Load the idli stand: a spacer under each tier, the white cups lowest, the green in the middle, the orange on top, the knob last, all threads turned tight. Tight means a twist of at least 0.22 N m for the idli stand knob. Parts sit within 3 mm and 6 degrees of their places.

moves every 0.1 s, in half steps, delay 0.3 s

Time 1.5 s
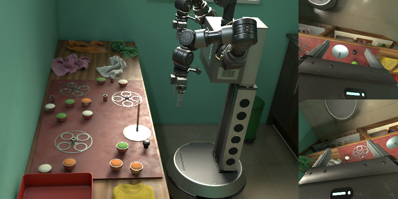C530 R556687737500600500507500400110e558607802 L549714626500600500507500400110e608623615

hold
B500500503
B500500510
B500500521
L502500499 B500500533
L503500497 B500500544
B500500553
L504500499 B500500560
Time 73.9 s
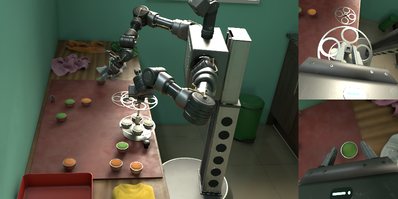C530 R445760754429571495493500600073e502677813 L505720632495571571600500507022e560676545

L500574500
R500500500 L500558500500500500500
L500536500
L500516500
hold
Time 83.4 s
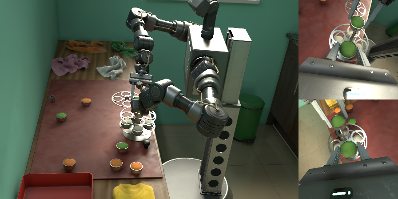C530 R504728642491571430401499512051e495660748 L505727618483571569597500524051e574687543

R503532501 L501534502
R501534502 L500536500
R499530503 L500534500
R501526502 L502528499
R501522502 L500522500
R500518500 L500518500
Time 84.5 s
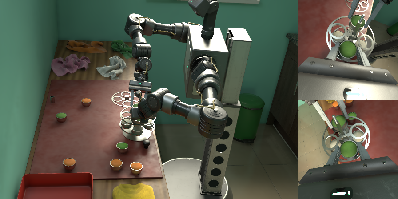C530 R504738642493571430401500511051e493669748 L505739618483571569597500524051e574688543

hold
L500498500
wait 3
R500500500500500500512 L499500503500500500512
hold
hold
R501500502 L502498499
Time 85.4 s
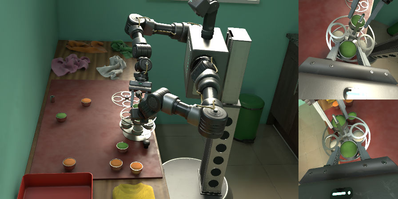C530 R504738642493571430401500511051e493669748 L506738618483571569597500524051e574688543

hold
hold
hold
hold
R500492500 L498494501
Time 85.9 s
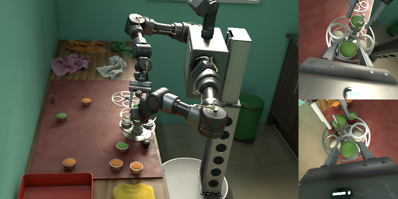C530 R504738642493571430401500511063e493669748 L506738618483571569597500524063e574688543

R499480503 L498482501
R489466511500504500500 L487466501500498500500
R476458526500510500500 L470450501500494500500
R454464547500516500500 L441448503500488500500
R431482571500522500500 L412458510500482500500
R415500586500528500500e494490575 L395476529500476500500e421448513
R409508592500532500500 L396488554500474500500e413442518
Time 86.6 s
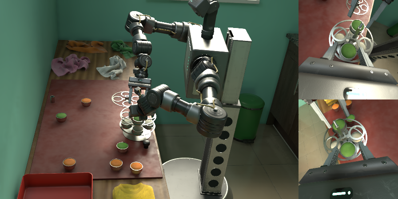C530 R501732645490571430401500515063e494663753 L502731618482571568596500526063e570685543

R409508594500532500510 L405494572498474501510
R411508593500530500500 L416498583498474501500
R409508594501530502500 L420498588501474502500
R408508595501532502500 L419498592501474502500
R409508594500532500500 L421500590501476502500e394458564
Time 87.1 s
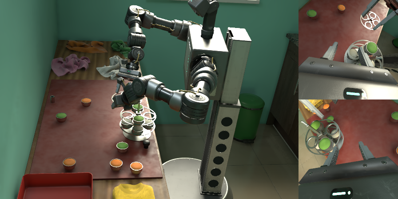C530 R481731665474571434407500538063e493663772 L479727629469571563590500544066e548672549

R411508593500532500500 L421500590501476502500
R410508596500532500500e510502556 L421498585501476502500
R410508596500530500500 L428498581500478500500
R409506594500530500500 L443498564500482500500
R412508595502532499500 L461500545501486502500
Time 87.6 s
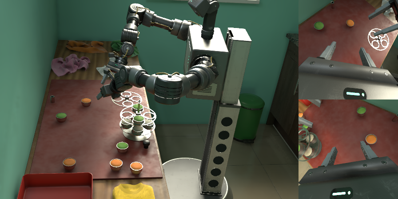C530 R459734688457571443420500560073e494665788 L459726650457571556579500561073e523662564

R412508595501532502500 L477500524501492502500
R414506595501532502500
R414508595501532502500
R412506595500532500500e507502519
R412508595500530500500e505504513
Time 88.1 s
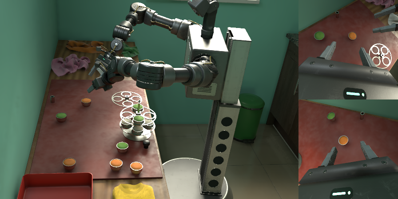C530 R438736711444571456438500579073e497668799 L449726662450571550571500570073e512660575

R413506597500530500500
R416508594500530500500
R422508587500530500500
R437506571501524502500
R456502549501516502500
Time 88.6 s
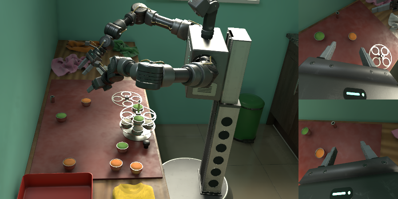C530 R419737732436571470458500591073e498669802 L449726662450571551571500570073e512660575

R475500529501510502500
hold
hold
hold
hold
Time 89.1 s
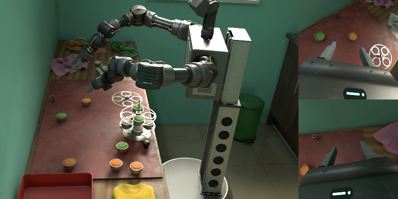C530 R405738748431570482475500597073e497672801 L449726662450571551571500570073e512660575

hold
B500500503
B500500513
B500500529
R500498496 B500500545
R499498492 L502500493 B500500558
B500500567
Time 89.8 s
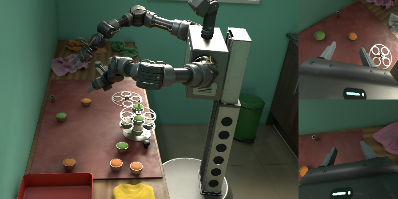C530 R404739746431570482474500597073e496672799 L449726661450571550571500571073e514660574

R500500496 L503498497 B500500573
L503498501500498500500 B500500576
R502500499 B500500575
B500500572
B500500564
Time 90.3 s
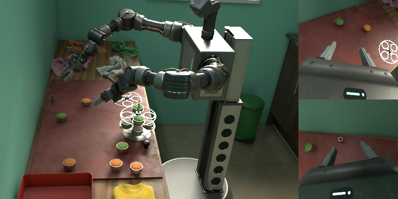C530 R399738704437570468455500589073e478672775 L461726630441571539555500584073e542660559

B500500555
R500500504 B500500542
B500500527
R498500507 L497500503 B500500512
R498500507 L495500504500502500500
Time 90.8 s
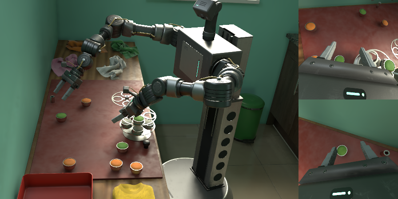C530 R405739652447570453433500574073e463672740 L484726597433571522530500595073e583660548

hold
hold
hold
hold
R500510500
